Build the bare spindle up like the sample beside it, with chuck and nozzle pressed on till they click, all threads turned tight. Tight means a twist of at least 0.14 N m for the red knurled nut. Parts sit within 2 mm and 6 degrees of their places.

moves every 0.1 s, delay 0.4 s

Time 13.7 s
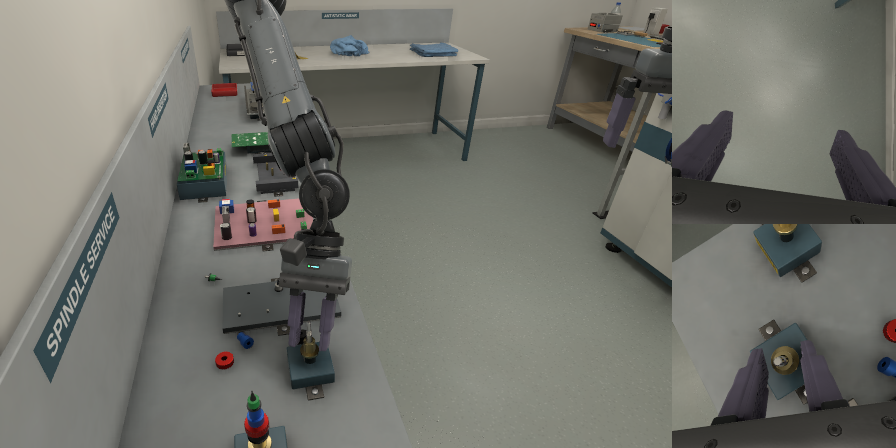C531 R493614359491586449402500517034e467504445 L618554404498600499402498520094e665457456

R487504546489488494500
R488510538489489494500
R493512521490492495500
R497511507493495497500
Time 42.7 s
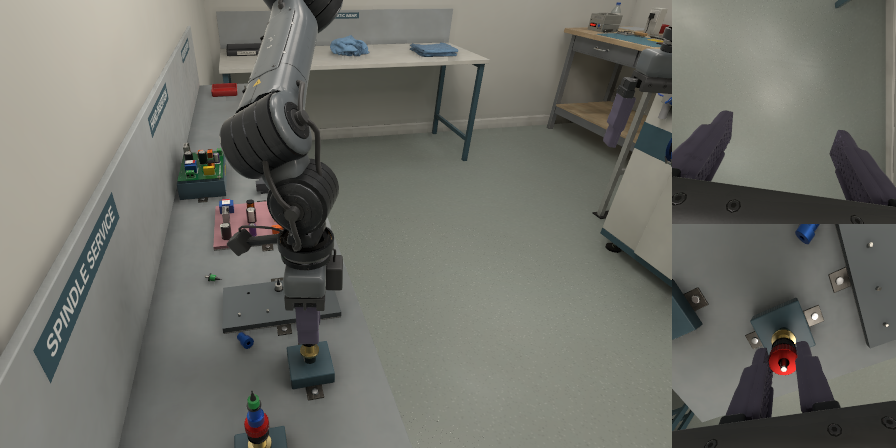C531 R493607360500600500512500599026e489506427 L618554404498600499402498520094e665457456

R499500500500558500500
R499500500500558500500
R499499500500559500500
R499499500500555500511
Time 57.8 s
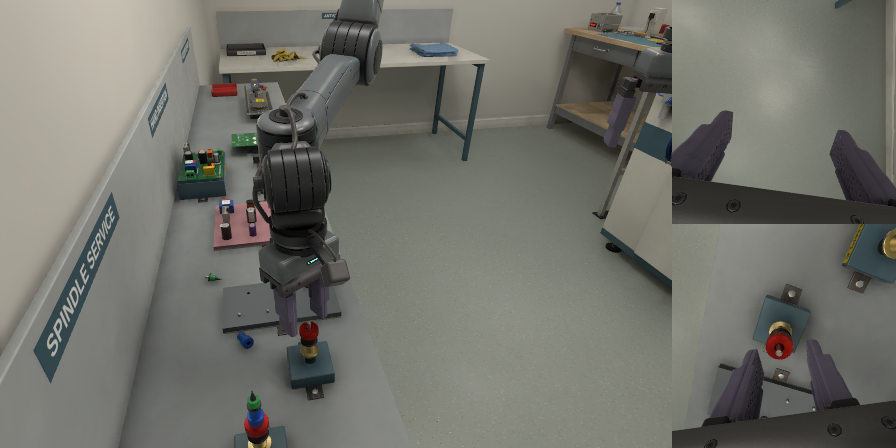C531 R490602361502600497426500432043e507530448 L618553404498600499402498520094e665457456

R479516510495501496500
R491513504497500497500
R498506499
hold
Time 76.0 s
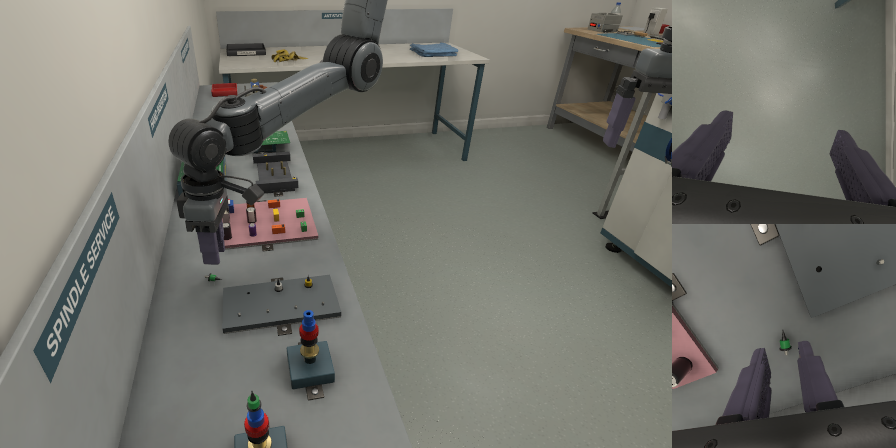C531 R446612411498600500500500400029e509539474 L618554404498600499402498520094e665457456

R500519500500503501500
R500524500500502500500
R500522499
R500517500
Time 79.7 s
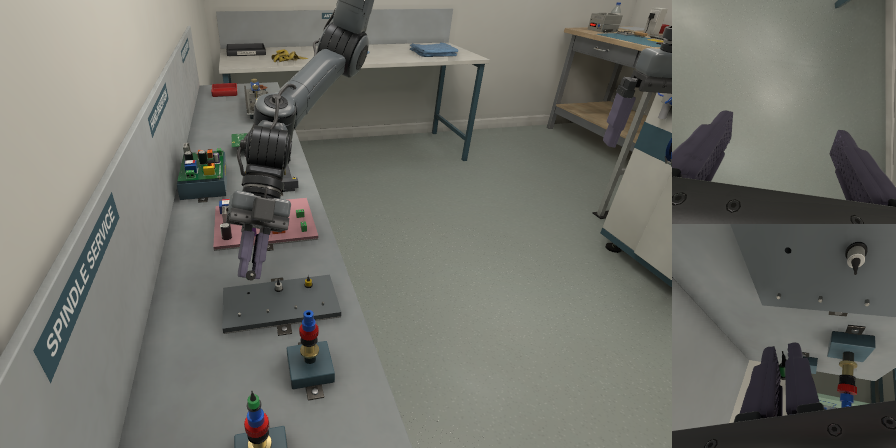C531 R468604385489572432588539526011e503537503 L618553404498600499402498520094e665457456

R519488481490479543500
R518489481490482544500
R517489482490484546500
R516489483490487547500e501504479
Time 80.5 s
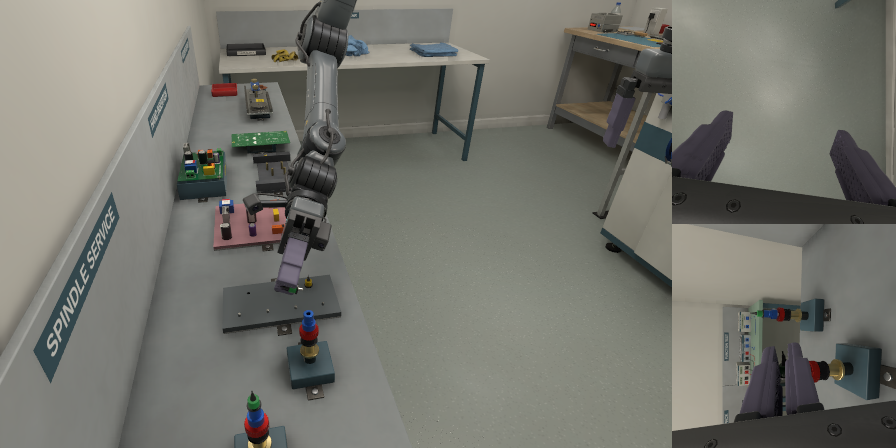C531 R485593367487528405463588531011e493535498 L618554404498600499402498520094e665457456

R505497494492502538500
R503500497495502526500
R503502499497502515500
hold
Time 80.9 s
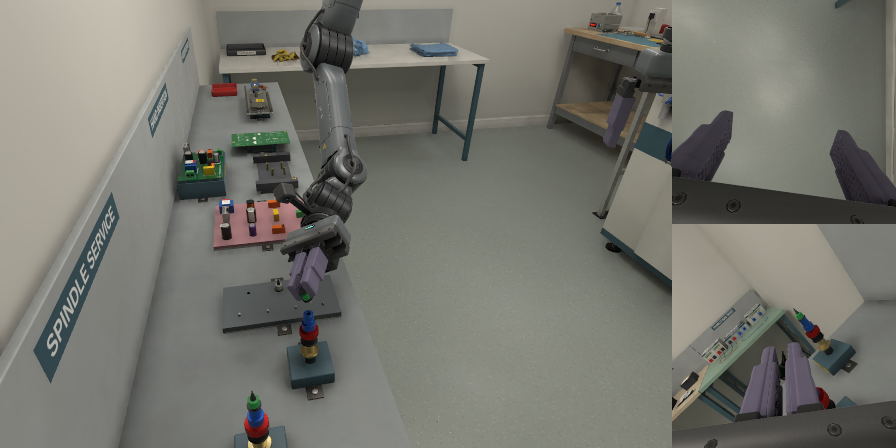C531 R491589361486500401410541513011e496537486 L618554404498600499402498520094e665457456

R501501500500500501500
hold
hold
R498504499499500500500
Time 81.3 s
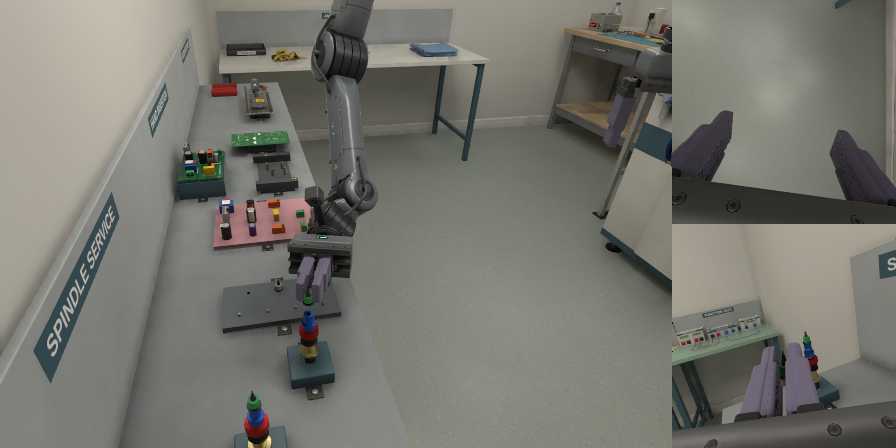C531 R493589359487485402401500513011e503538476 L618554404498600499402498520094e665457456

R497507499
R499506500
R499505500
R499504500
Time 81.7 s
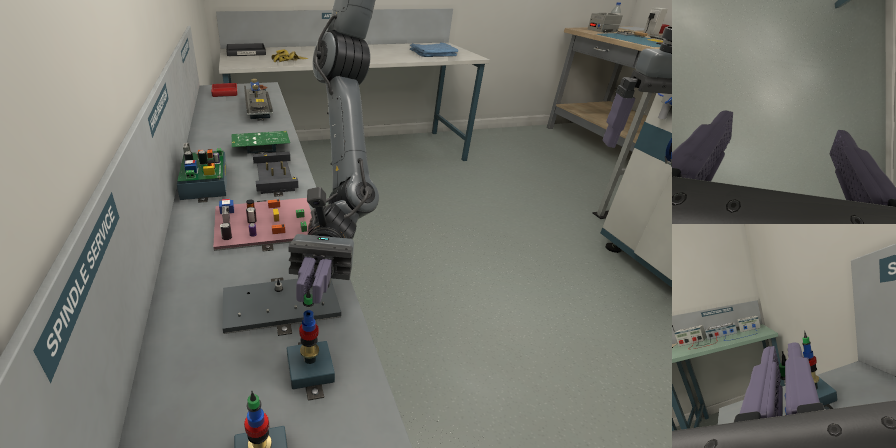C531 R493589359487485402401499513011e503538476 L618554404498600499402498520094e665457456

R500504500
R500506502501500499500
R500509503503500499500
R501510503
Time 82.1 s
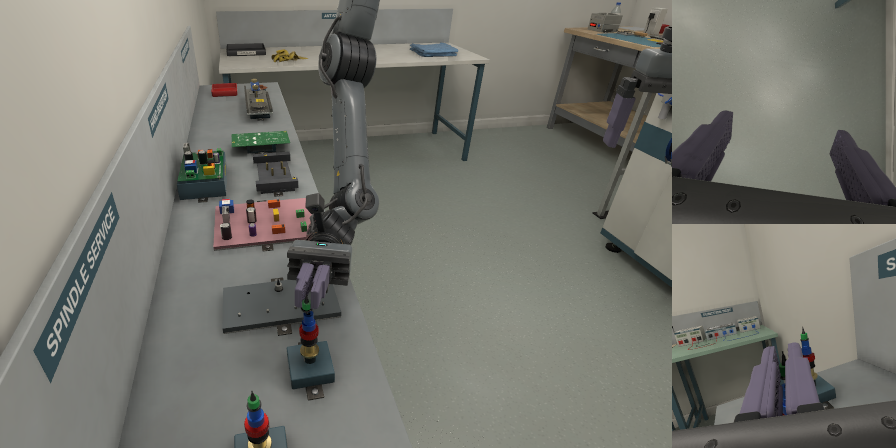C531 R492592359487484402401499513011e506538472 L618554404498600499402498520094e665457456

hold
hold
R501505502502500500500
R501501501
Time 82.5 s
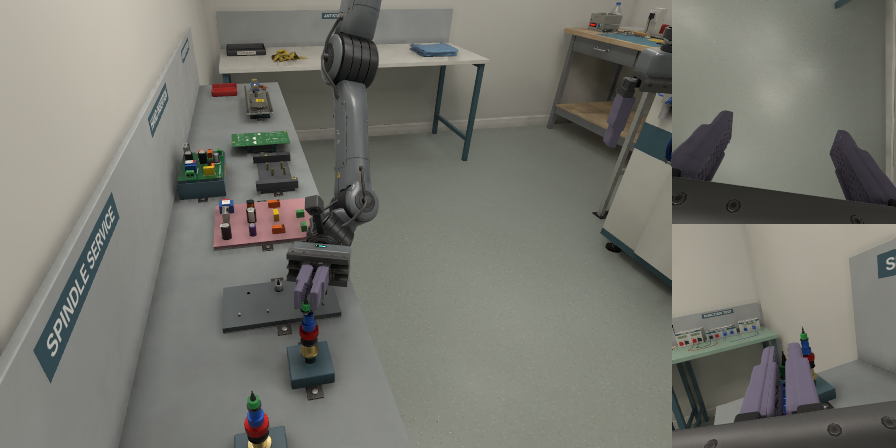C531 R492592359487483402401500513011e507538472 L618553404498600499402498520094e665457456

R501500501501500500500
hold
R500501500
R500503500
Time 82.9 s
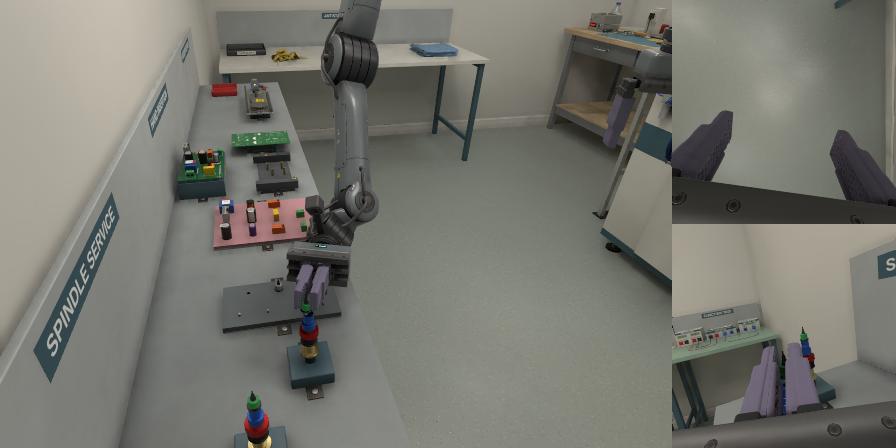C531 R492592359487483402401499513011e507538471 L618554404498600499402498520094e665457456

R500506501502500500500
R500508502
R500509503503500499500
hold
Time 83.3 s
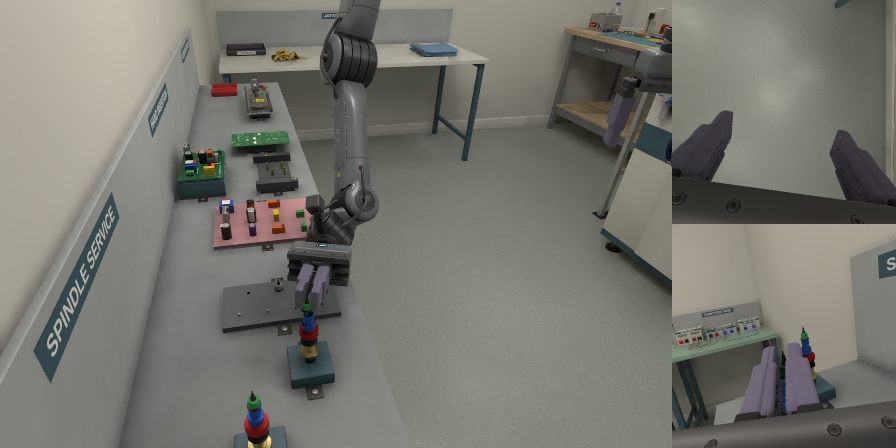C531 R493592359488483402401499513011e507538472 L618553404498600499402498520094e665457456

hold
R501511504504501499500
R501513505
R501513505504500499500
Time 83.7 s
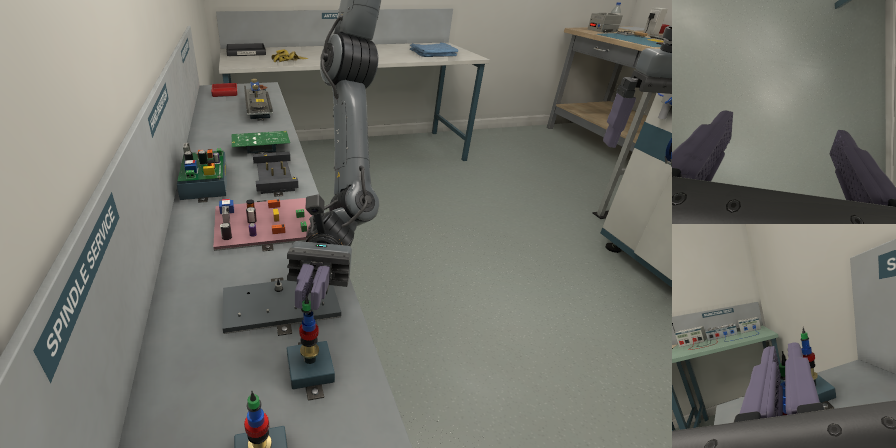C531 R493592359488483402401499513011e507538472 L618553404498600499402498520094e665457456

R501513505505500499500
hold
hold
R500508503503500499500
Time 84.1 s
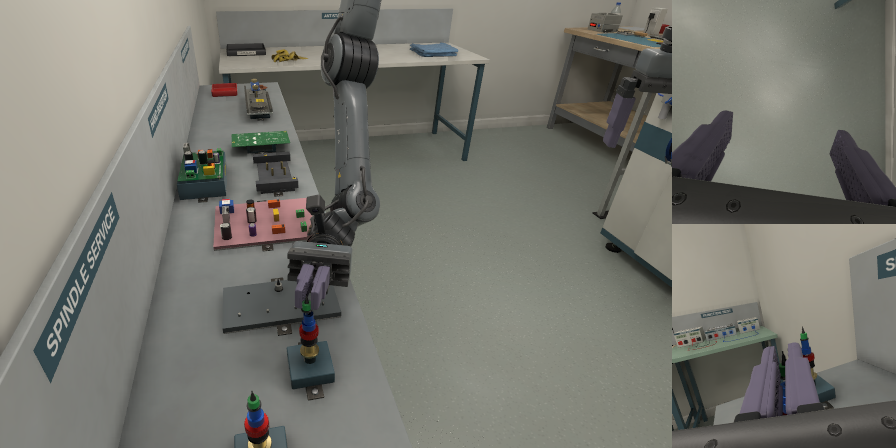C531 R493592359487483402401499513011e507538472 L618553404498600499402498520094e665457456

R500503501501500500500
R500502501
hold
hold
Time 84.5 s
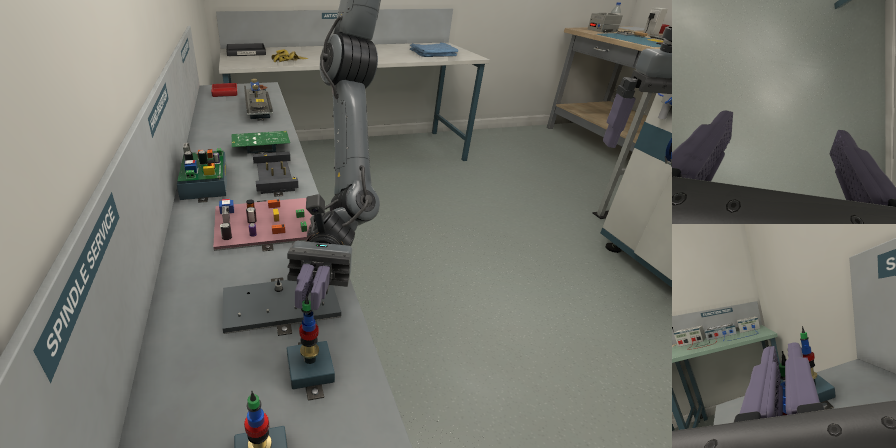C531 R493592359487484402401499513011e507538472 L618553404498600499402498520094e665457456

hold
R500501500
R500500499500500500500
R500501499
hold
R501501500
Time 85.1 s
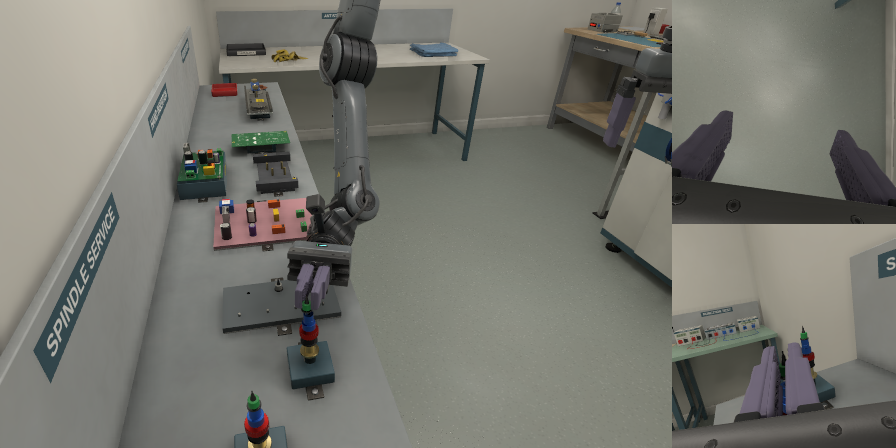C531 R493592359487484402401499513011e507538472 L618553404498600499402498520094e665457456

hold
R501502501
R501502502
R500502502
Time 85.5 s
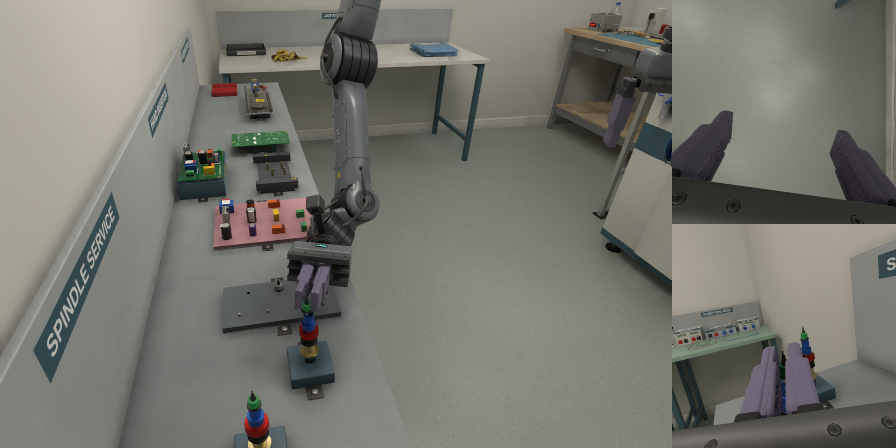C531 R493592359487484402401499513011e507538472 L618553404498600499402498520094e665457456

R499502502
hold
R498502501
R498502500
R499502499
hold
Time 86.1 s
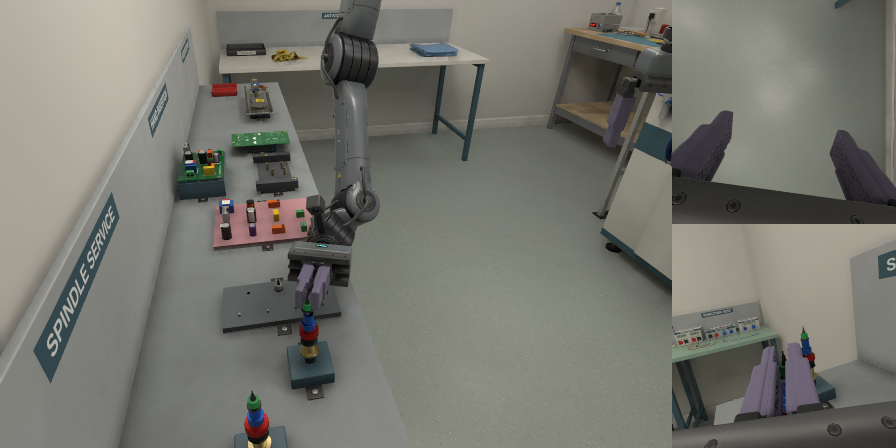C531 R493592359487483402401499513011e507538472 L618553404498600499402498520094e665457456

R500503500
R501505502502500499500
R501508503503500499500
R501509504
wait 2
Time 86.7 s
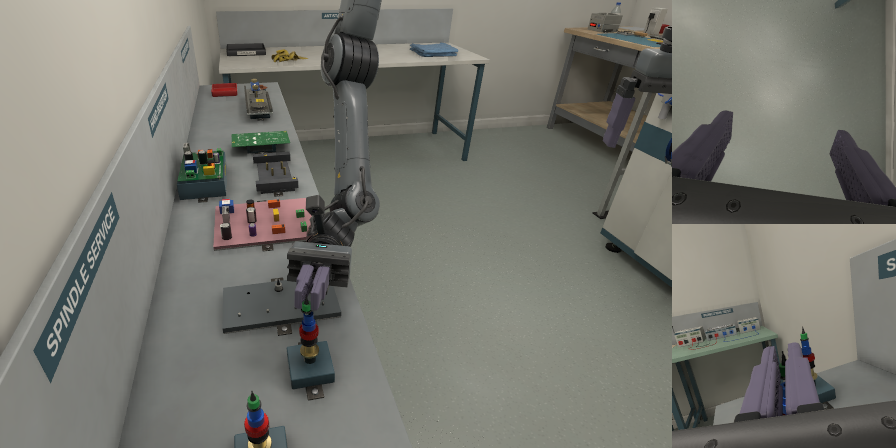C531 R492592359487483402401499513011e507538471 L618553404498600499402498520094e665457456

R501511505504500499500
R501513506505500499500
hold
hold
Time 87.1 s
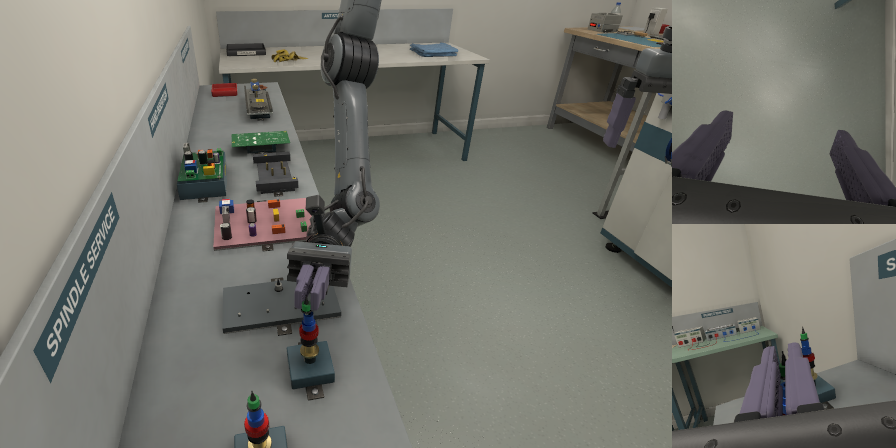C531 R492592359487483402401499513011e507538471 L618553404498600499402498520094e665457456

R501508504503500499500
R501503502501500500500
R501502502
hold
hold
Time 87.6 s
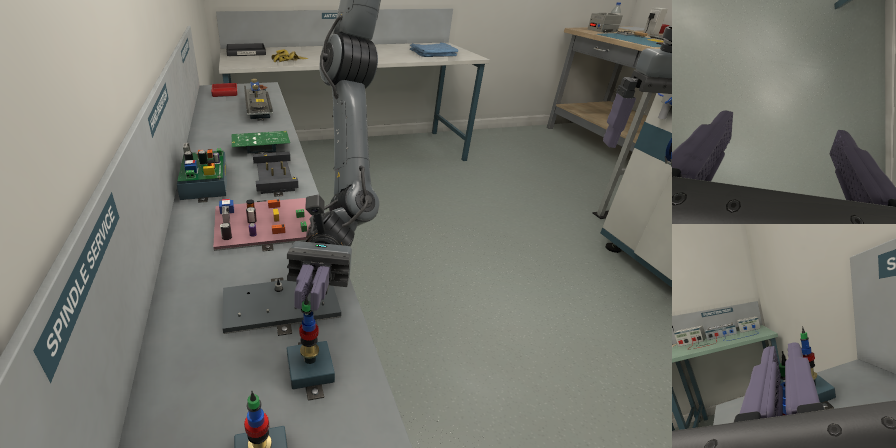C531 R492592359487484402401499513011e507538472 L618553404498600499402498520094e665457456

hold
R500501499
R500500498
hold
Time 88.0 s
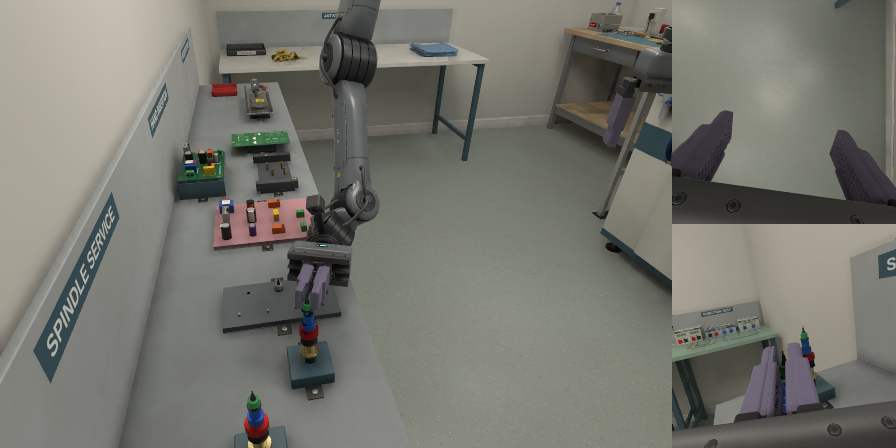C531 R493592359487484402401499513011e507538472 L618553404498600499402498520094e665457456

R500501499
R501501500499500500500
hold
R502501501
R502502502
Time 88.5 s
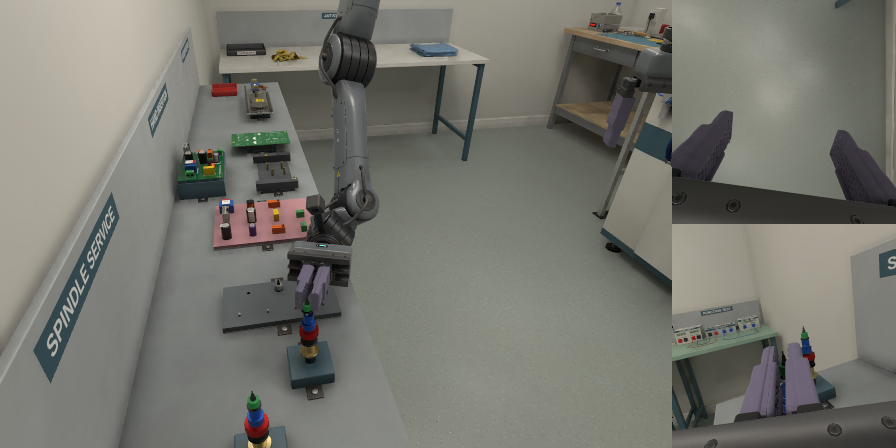C531 R493592359487485402401499513011e506538472 L618553404498600499402498520094e665457456

R501502503
R500502503
R499502503
R498501502
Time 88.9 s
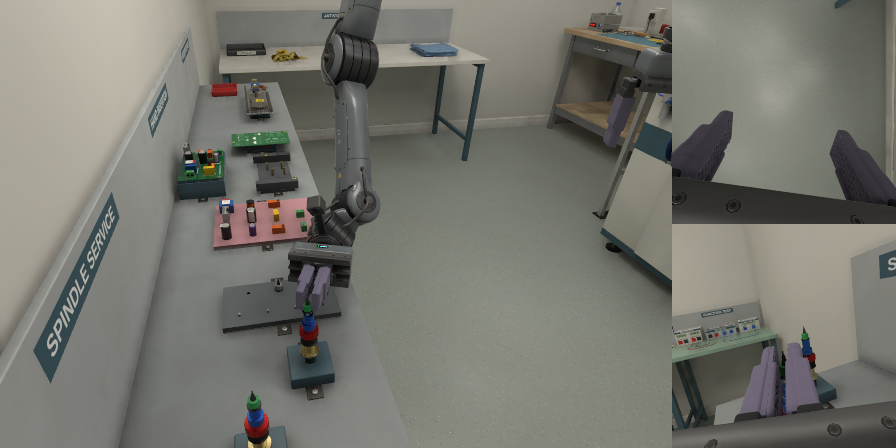C531 R493592359487483402401499513011e507538471 L618553404498600499402498520094e665457456

hold
R497501501
R496501501
R496501500
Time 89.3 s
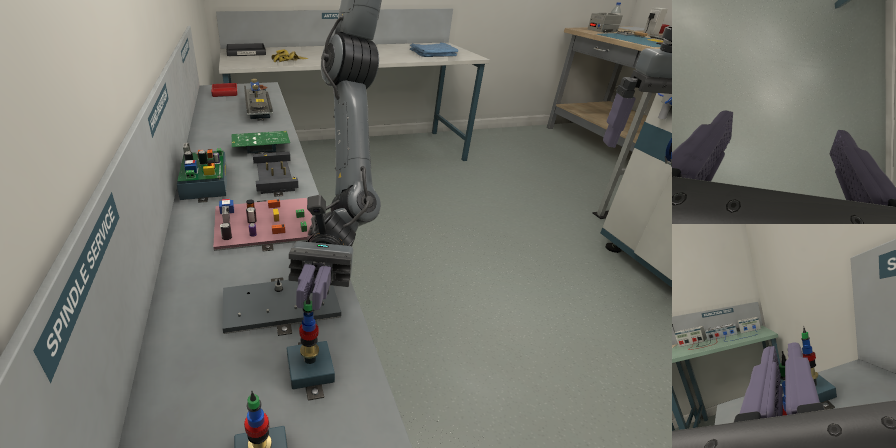C531 R493592360487483402401499513011e507538472 L618553404498600499402498520094e665457456

R496501499
R496501498
R497501498
R497501497
R498501497
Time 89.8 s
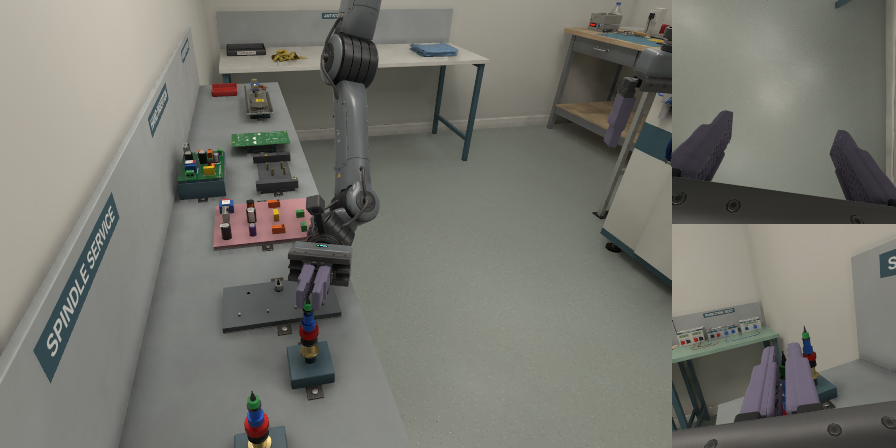C531 R493592360488483402401499512011e507538472 L618553404498600499402498520094e665457456

R499501498501501500500
R499504500502501500500
R499507502502500500500
R499507503
hold
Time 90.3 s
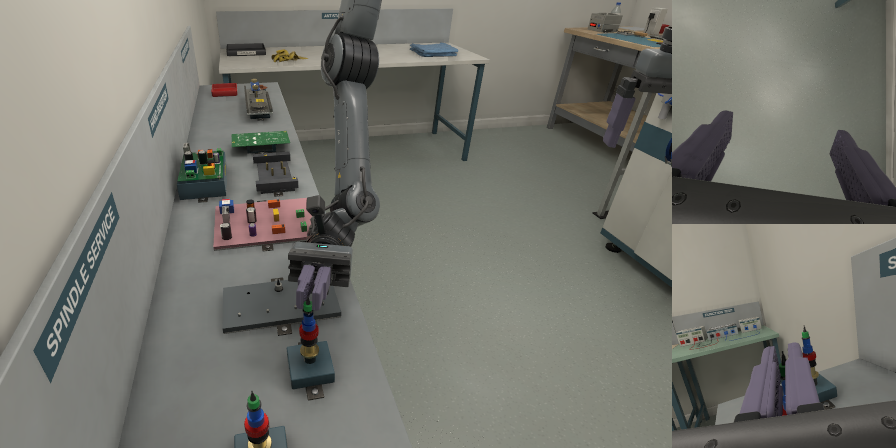C531 R493592359488483402401499512011e507538471 L618554404498600499402498520094e665457456

R499507502503501499500
hold
hold
R499510504503500500500
